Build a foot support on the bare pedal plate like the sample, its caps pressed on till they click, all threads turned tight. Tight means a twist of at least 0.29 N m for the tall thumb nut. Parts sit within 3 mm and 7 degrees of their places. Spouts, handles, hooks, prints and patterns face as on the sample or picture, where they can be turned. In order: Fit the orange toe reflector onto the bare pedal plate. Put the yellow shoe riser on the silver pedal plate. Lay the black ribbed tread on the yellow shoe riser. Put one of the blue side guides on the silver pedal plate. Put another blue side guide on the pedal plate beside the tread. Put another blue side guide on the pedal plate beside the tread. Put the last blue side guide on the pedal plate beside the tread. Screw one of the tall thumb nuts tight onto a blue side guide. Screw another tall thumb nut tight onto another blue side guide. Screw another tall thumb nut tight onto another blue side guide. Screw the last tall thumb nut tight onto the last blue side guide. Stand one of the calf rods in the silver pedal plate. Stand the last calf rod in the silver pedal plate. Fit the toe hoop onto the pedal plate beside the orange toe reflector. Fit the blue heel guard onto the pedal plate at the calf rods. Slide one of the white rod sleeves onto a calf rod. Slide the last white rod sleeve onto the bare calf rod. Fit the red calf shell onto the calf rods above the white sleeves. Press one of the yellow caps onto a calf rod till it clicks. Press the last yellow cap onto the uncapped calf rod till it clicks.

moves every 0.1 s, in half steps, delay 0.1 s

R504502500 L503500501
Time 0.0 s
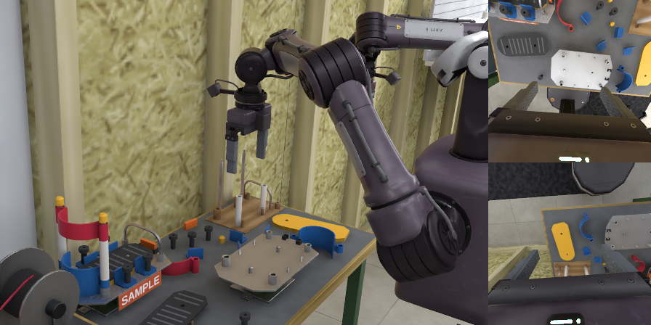C520 R575607618500600500447500415110e650543597 L506611559500600500554500584110e539543490

R503498503 L501496502
R503490503e481478491 L501488502e483486477
R503478503e482466493 L503478503e482474477
R505468502e483456492 L503468503e482464477
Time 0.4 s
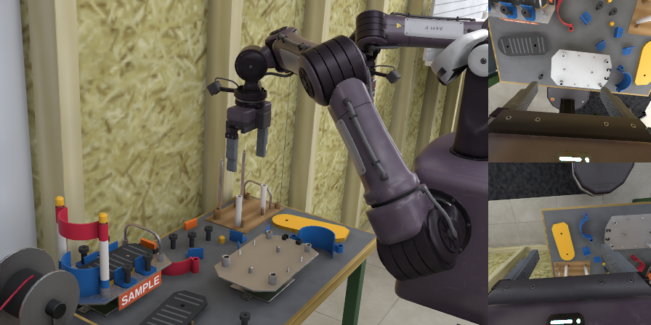C520 R575605618500600500447500415110e649542596 L506609559500600500554500584110e539542490

R505460502e482450488 L503460501e484458478
R503452501e478444485 L503450501e489454479
R503450501e478442485 L501448502e489454481
R503456503e480446489 L501456502e486456478
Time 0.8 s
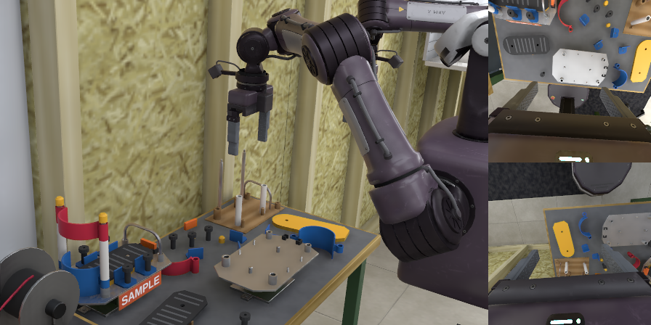C520 R575594617500600500447500415110e649530596 L506598558500600500554500584110e540531491

R503462503e481448491 L502460504e483458477
R503462503e481448491 L502460504e483458477
R505460502e482448488 L503458503e483458477
R505462502e483450490 L503460501e481458476
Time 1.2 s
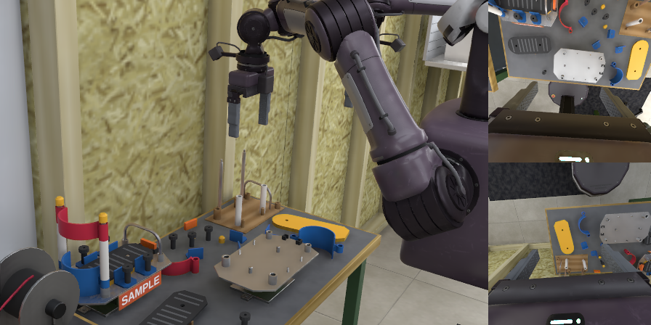C520 R575586618500600500447500415110e649524596 L506590559500600500554500584110e540525491

R505462502e481450491 L503460501e481458476
R503464503e482450493 L501462502e481458476
R503462503e481448491 L502462504e481458476
R503460503e481448491 L502462504e481456476
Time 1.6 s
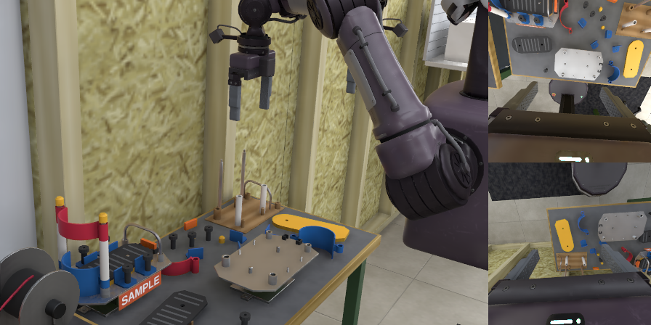C520 R575577618500600500447500415110e649515596 L506581558500600500554500584110e540516491

R503458503e480446489 L503458501e483454475
R505460502e481448491 L503458501e482456473
R505462502e481448491 L503458501e481458476
R503462503e481448491 L501460502e481458476
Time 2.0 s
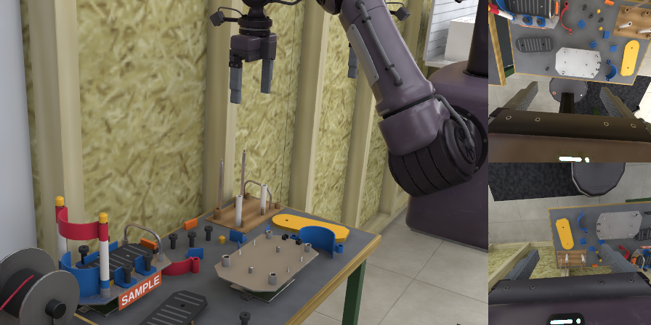C520 R575568618500600500447500415110e649506596 L506572558500600500554500584110e540507491

R503460503e481448491 L502460504e483456475
R503462503e481448491 L503462503e480456474
R505468502e482452494 L503468501e475458472
R505478502e483460496 L501478502e475468472
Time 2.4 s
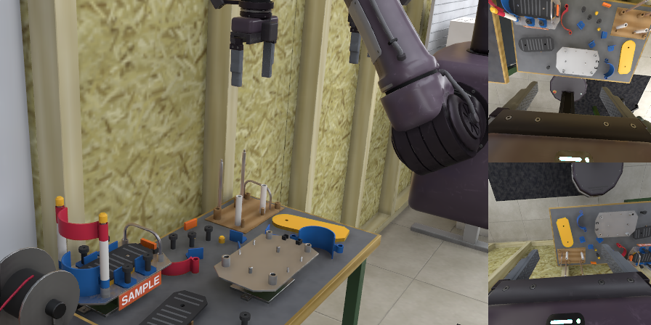C520 R575560618500600500447500415110e649497596 L506564558500600500554500584110e540498491

Re481474495 L502488504e477482473
hold
hold
hold
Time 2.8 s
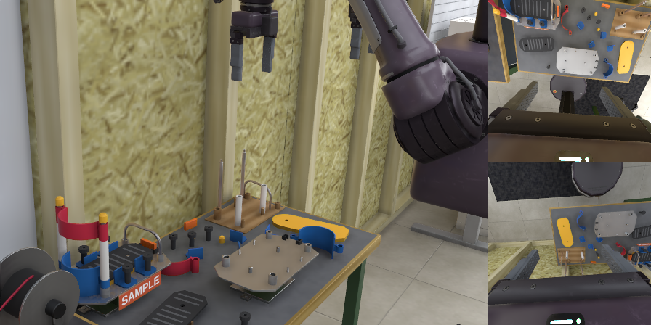C520 R575558618501600500447500415110e650493597 L506562559500600500554500584110e539494491

L503498501
hold
L500504496
L496514485
L488530466
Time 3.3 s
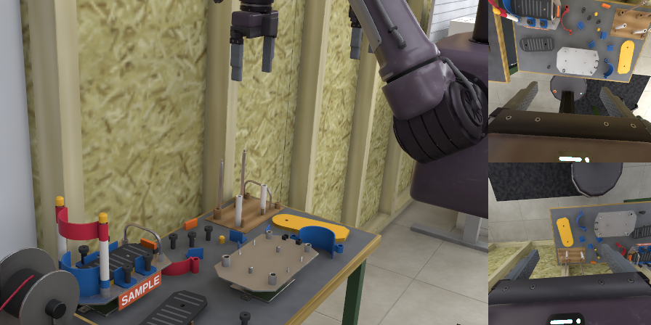C520 R575558618500600500447500415110e650493597 L506562558500600500554500584110e539494490

L479546446
L471558428
L467566418e441518397
L468570416e450522398
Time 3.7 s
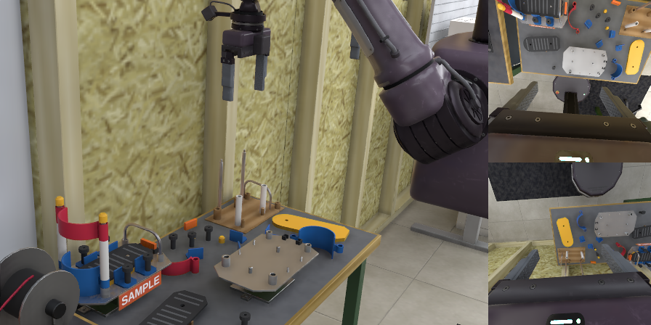C520 R575558618500600500447500415110e650493597 L501571546500600500554500584110e528495478

L469570418e449532402
L469572418e445546402
R504500505 L468572416
L468572416
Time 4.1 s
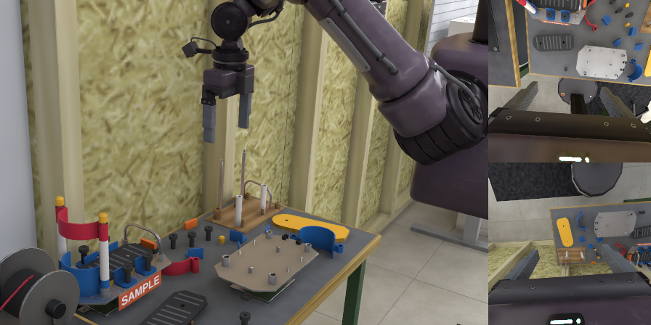C520 R575558617500600500447500415110e650493597 L494587527500600500554499584110e518502460

L468570416e469558407
L468570416e474562409
L470572419e479568411
L474572429e484568422
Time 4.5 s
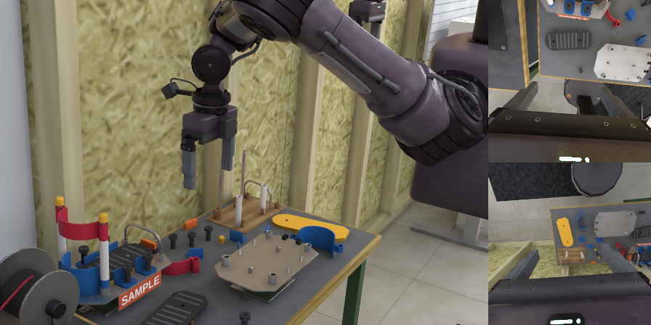C520 R575558617500600500447500415110e650493597 L486603508500600501554499584110e512512444

L477572442e487570434
L486558462e489560450
L495540483
L499520498
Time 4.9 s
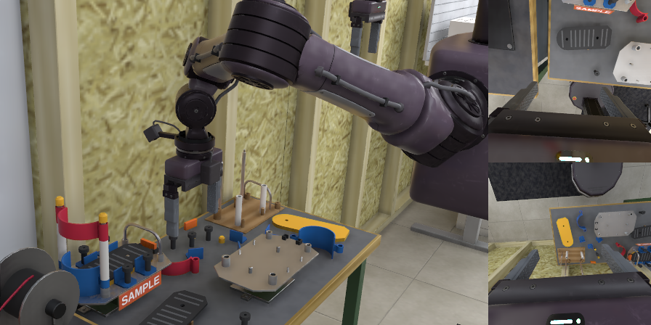C520 R575558617500600500447500415110e650493597 L481618495501600500554499584110e509524433

hold
L503500503
hold
hold
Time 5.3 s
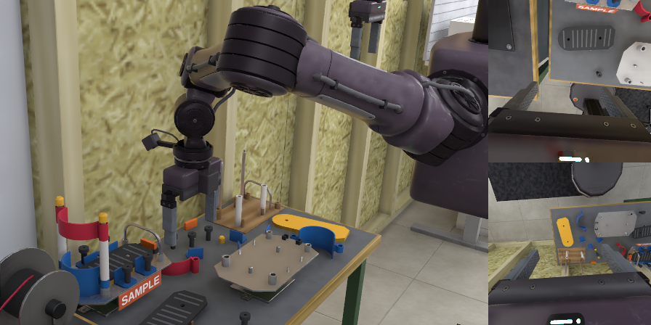C520 R575558618500600500447500415110e650493597 L481621494500600500554500584110e508526433

hold
L504500505
L505500507
hold
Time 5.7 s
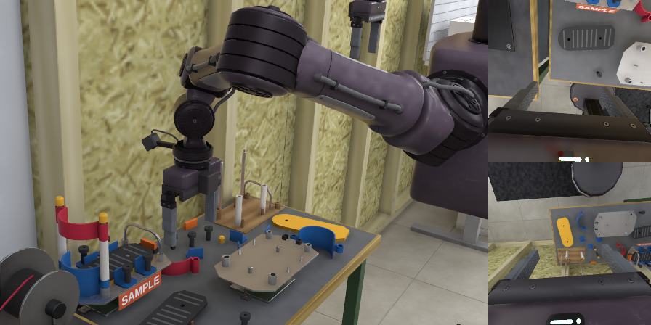C520 R575558617501600500447500415110e650493597 L481621494500600500554500584110e508526433

hold
hold
B501500500
B506498500
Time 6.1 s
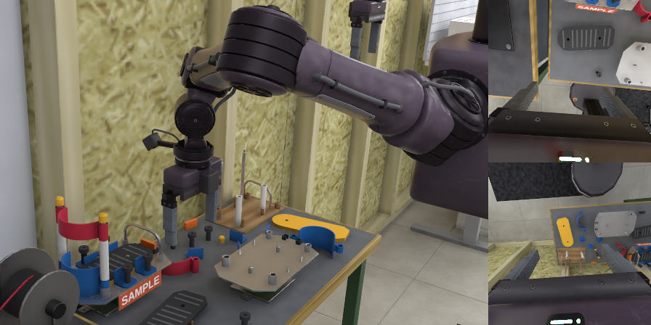C520 R575558618500600500447500415110e650493597 L481621494500600500554500584110e508526433

L503500503 B515496499
B524494499
B532492498
B539489498
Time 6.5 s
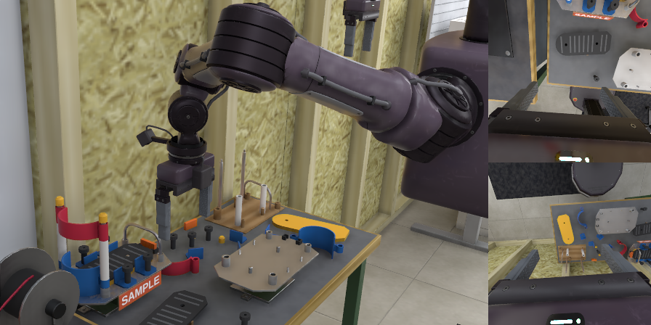C520 R569558625500600500446500416110e643493604 L474621502500600500554500584110e501526441

B543488498
B545488498
B546488498
B545488497
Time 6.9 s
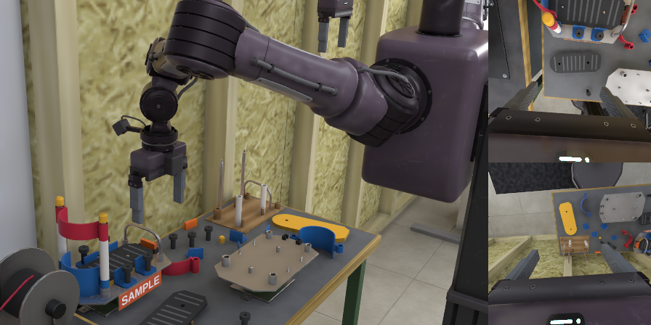C520 R557558639501600500446500416110e633493615 L462621517500600500554500584110e491526453

B543488497
B538490498
B531492500
B522494500
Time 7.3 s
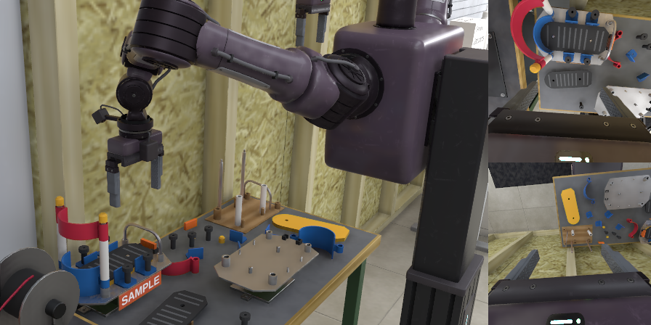C520 R545558653500600500445500416110e623493628 L449621532500600500555500584110e478527464

B514496499
hold
hold
hold
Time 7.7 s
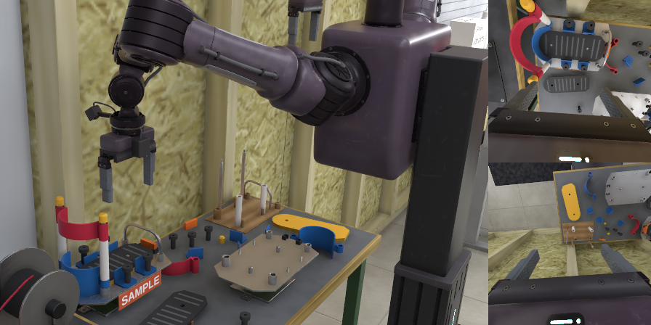C520 R542558657501600500445500416110e619493633 L446621536500600500555500583110e474527469

hold
hold
hold
hold
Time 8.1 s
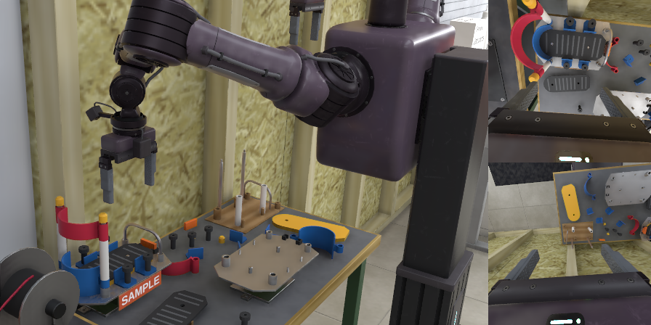C520 R542557656500600500445500416110e619493633 L446621535500600500555500583110e474527469

hold
hold
hold
R504502498 L504500498
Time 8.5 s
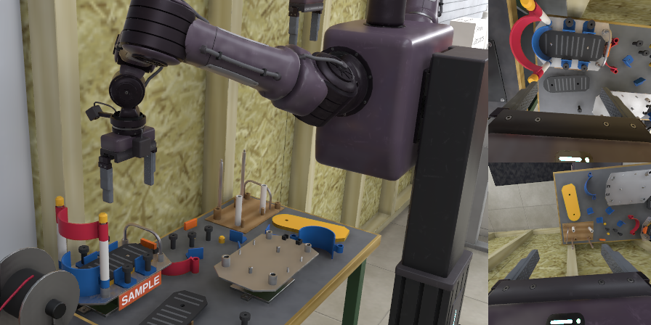C520 R542558657500600500445500416110e619493633 L446621535500600500555500583110e474526469

R504504500
R509506505498502501500
R517506508494504502500
R523506512493508505500
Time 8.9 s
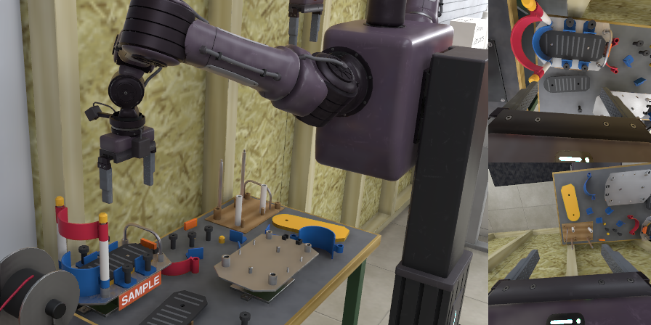C520 R543558657500600499445499417110e619493634 L445621535500600500555500583110e474527469

R527508512493510505500e491500504
R532512513492510506500e494500502
R533516512488512507500e501506508
R535522511484514509500e506512515
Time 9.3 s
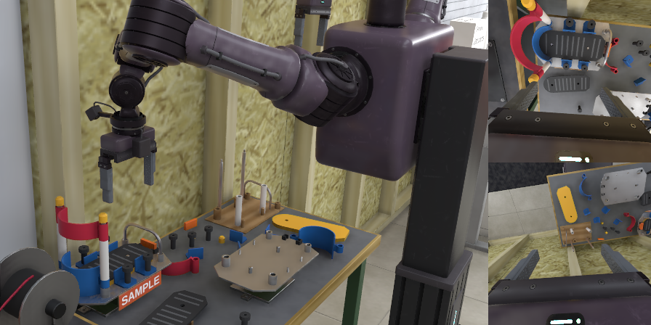C520 R547560659496600492439491421110e624496635 L446621535500600500555500583110e474527469

R537528510482516510500e511518515
R538532508481516511500e514524518
R538536503479514511500e518530521
R533542497475514513500e518534523
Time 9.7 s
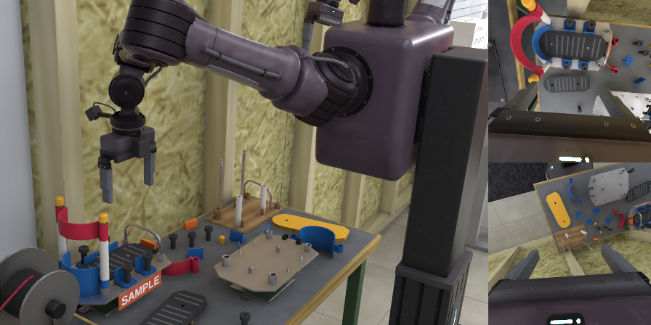C520 R554567661487597479432475431110e633502637 L446621535500600500555500583110e474527469

R529546492472514512500e517540525
R525550487472512512500e516548528
R519552483471510514500e517554530
R511552480471508514500e513558531
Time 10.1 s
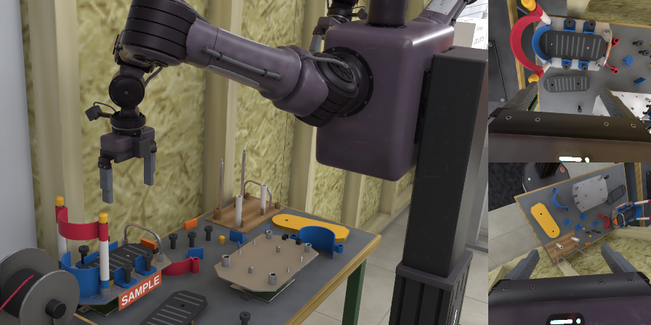C520 R559577659475588461429455445110e642514640 L446621535500600500555500583110e474527469

R502552480475508513500e508564534
R494552481479506511500e503572538
R487550480481504512500e496578541
R479548481485504511500e486582543
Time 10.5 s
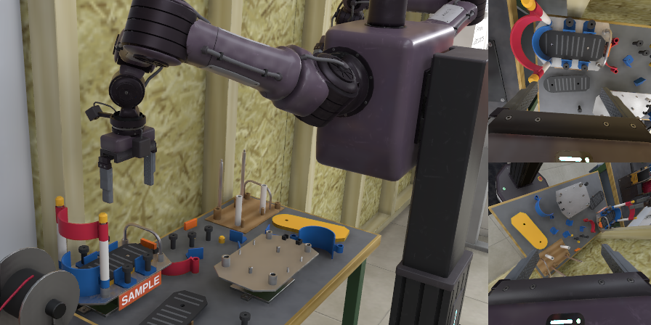C520 R557587655464576446432439459110e648527644 L446621535500600500555500583110e474527469

R471546482489502509500e476582545
R465544478490498507500e463586551
R458542474492494506500e453582553
R452540470493492505500e444574552
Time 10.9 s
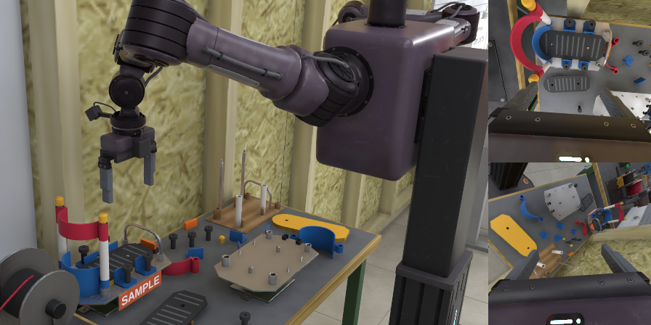C520 R549597650459568440436431465110e647541649 L446621535500600500555500583110e474527469

R451538467497490503500e438566548
R452534464500488500500e433556546
R453530461502486499500e426544547
R456526462506486498500e420530543
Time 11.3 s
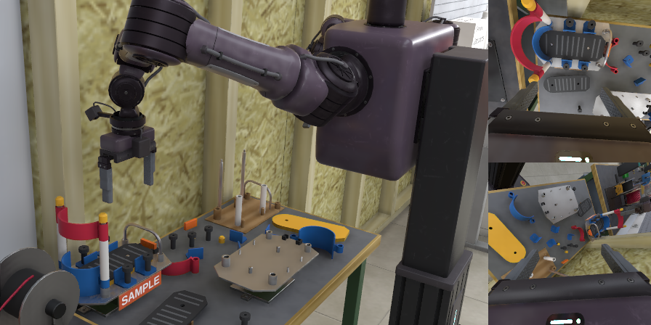C520 R538604642464566435440430462110e638551657 L446621535500600500555500583110e474527469

R457526466509484496500e413516540
R463526470513484494500e411504536
R468522477517484495500e412492529
R473522483519486494500e414480528
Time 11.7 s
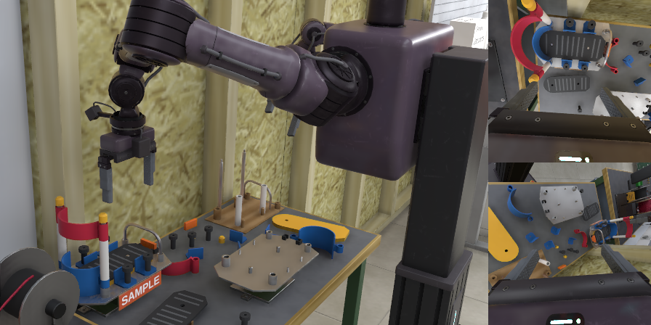C520 R528610635474573436443435449110e626554663 L445621535500600500555500583110e474526469

R479520492520486491500e413472524
R485518500522488491500e416464518
R489514509525490492500e420458511
R492512517527490493500e424448506
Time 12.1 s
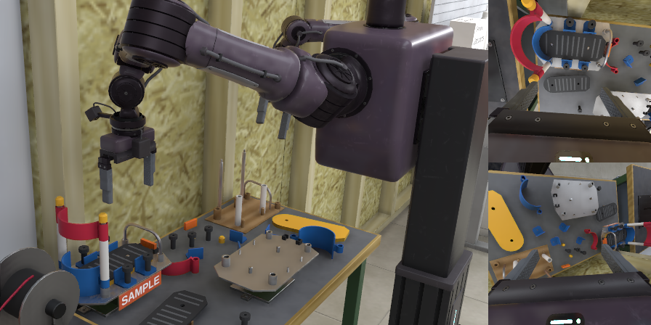C520 R523614633485584447445449434110e613549666 L445621535500600500555500583110e474527469

R497510523527492493500e426448501
R498506531527494493500e431448497
R501504539527496493500e437450495
R505500541527498493500e441448490
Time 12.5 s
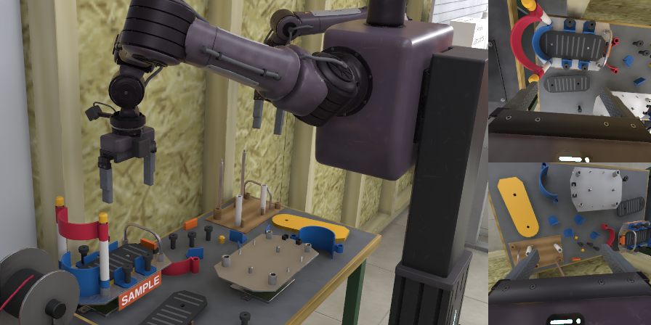C520 R521616639493594465447467422110e605539666 L446621535500600500555500583110e474526469

R507496541525500493500e444446487
R507492543524500494500e448450485
R509490542522500495500e450454485
R510490539520500496500e452460484
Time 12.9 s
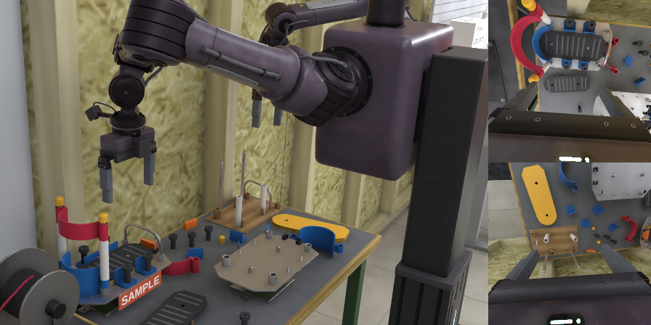C520 R521614648497599484446485417110e600529664 L446621535500600500555500583110e474526469

R509490537518500497500e456464484
R510490533516502497500e459468485
R509492527513502499500e460474487
R510494518508502499500e460480489
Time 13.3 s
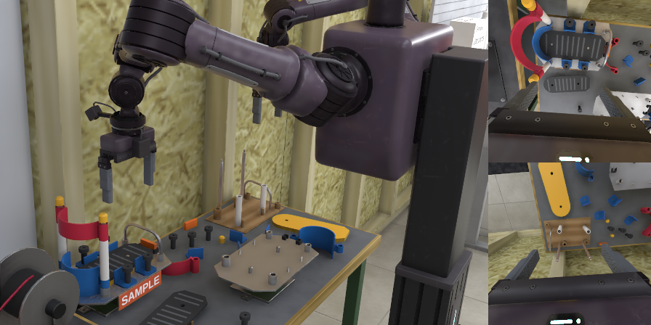C520 R522612655499600496445497416110e599522661 L446621535500600500555500583110e474527469

R507496512506500498500
hold
R506500504
hold
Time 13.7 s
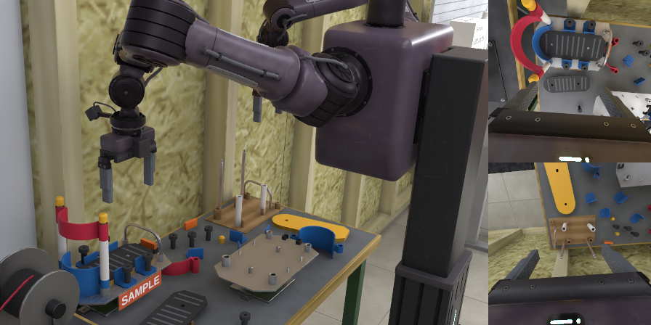C520 R522611657500600500445500416110e598520660 L446621535500600500555500583110e474527469

hold
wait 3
R509502501
R510502502
hold
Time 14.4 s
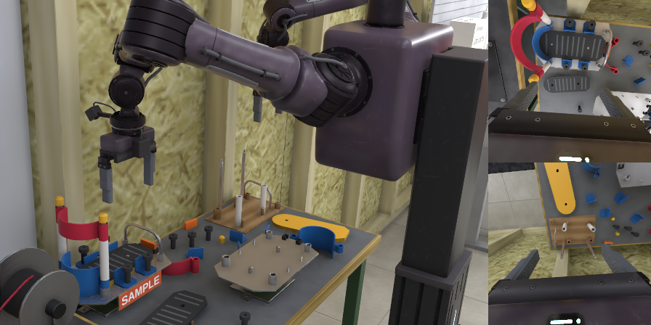C520 R523611657500600500445500416110e598520660 L446621535500600500555500583110e474527469

hold
hold
R507512491501502502500
R506526478502502506460
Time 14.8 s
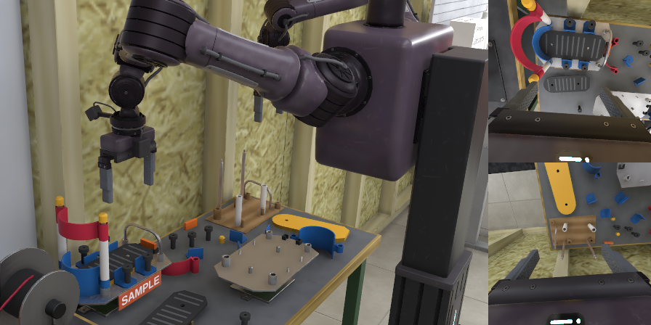C520 R523611657500600500445500416110e598520660 L446621535500600500555500583110e474527469

R504548459506504508500e466530512
R500568444508506509500e453546518
R489586433509506511500e434556518
R473594433508506514500e416558512
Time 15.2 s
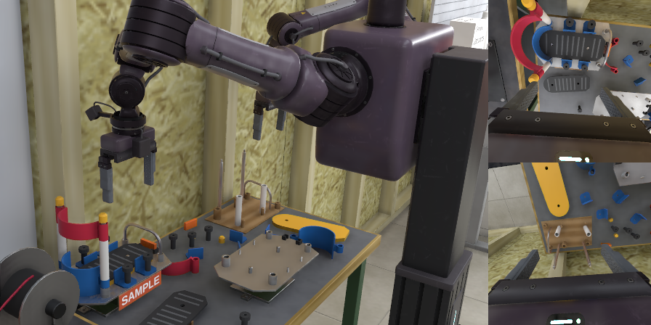C520 R522623647494600505442501418110e598527663 L446621535500600500555500583110e474527469

R457594440509506516500e399568504
R440592452511504515500e386566492
R423586468510504513500e378558479
R408576483508504514500e385568471
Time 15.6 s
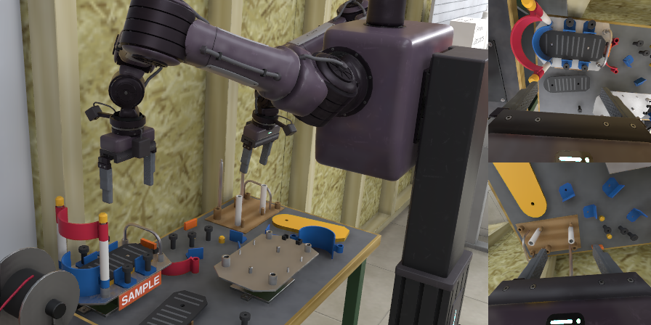C520 R511644634485598513439501421073e582541665 L446621535500600500555500583110e474527469

R397568498507504512500
R395562508507504510500
R393558513507504510500e404564443
R400562515508502508500e413566439
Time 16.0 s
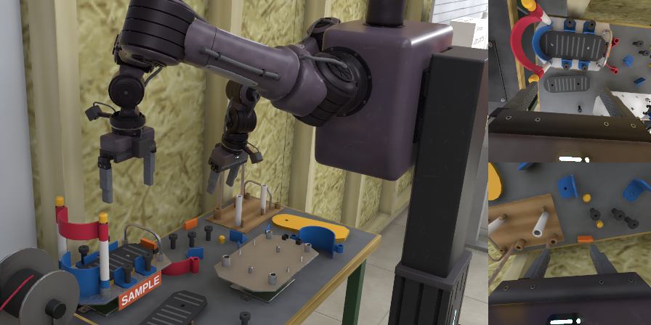C520 R488658633478596518436500423070e563554659 L445621535500600500555500583110e474526469

R420570512507502506500
R443574509505502507500
R471560508
R491538508
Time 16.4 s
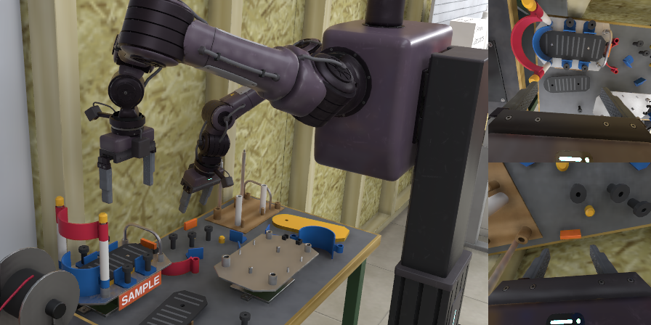C520 R471674634474594522434500425070e551567648 L445621535500600500555500583110e474526469

R501518506
hold
hold
hold
hold
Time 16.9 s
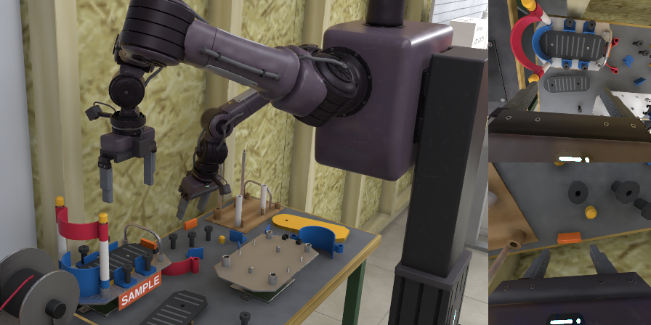C520 R470678635474594522435500424070e549570646 L446621535500600500555500583110e474526469

hold
R503500503
hold
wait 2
R506514498
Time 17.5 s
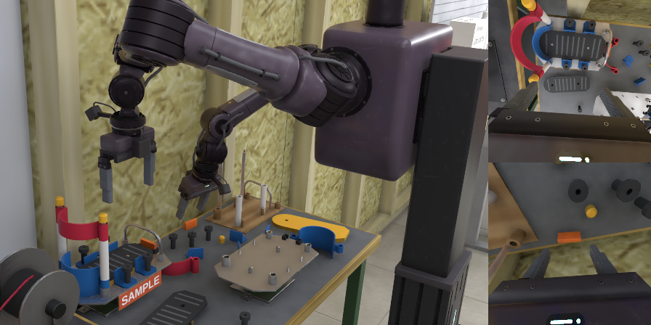C520 R470678635474594522435500424070e549570646 L446621535500600500555500583110e474526469

R509528496500502500500
R509534496e481540467
R506528499500502500500e481538467
R506518499
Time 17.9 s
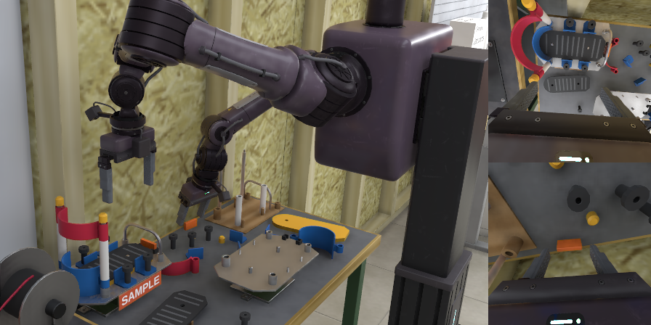C520 R471683635474594523434500425070e549574645 L446621535500600500555500583110e474526469

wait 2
R505500502500500500460
R505500502500500500460
R504500500500500500460
R504500500
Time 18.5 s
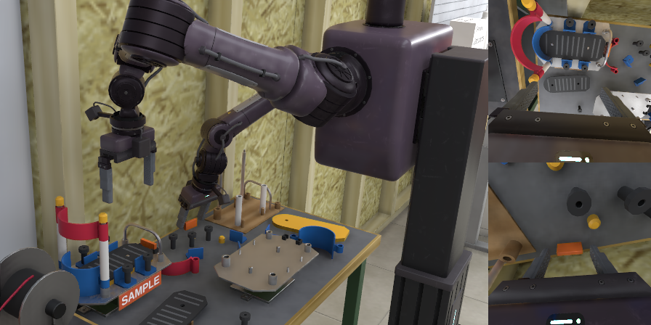C520 R471685635474594523433500426070e549576644 L446621535500600500555500583110e474526469

R504500500500500500460
R505500502500500500460
R504500500500500500490
R504500500500500500490
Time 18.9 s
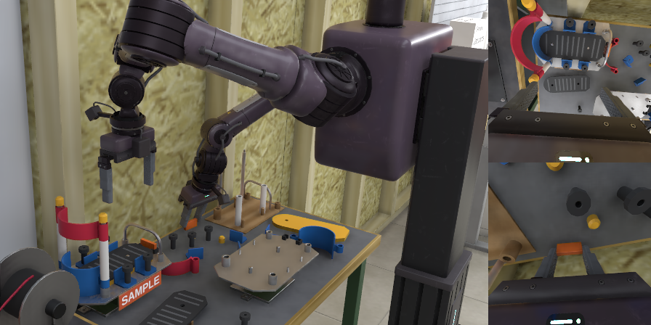C520 R471685635475594523433500426043e549576644 L446621535500600500555500583110e474526469

R504500500500500500490
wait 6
R506500499
hold
hold
hold
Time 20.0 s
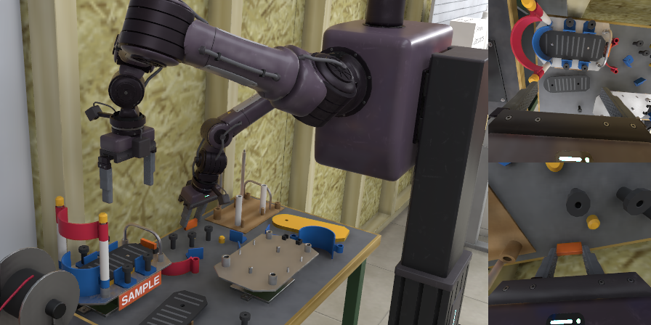C520 R471684634475594523433500426043e549576644 L446621535500600500555500583110e474526469

R504486500
R506466499500498500500
R511438495500494500500
R521420489500486500500
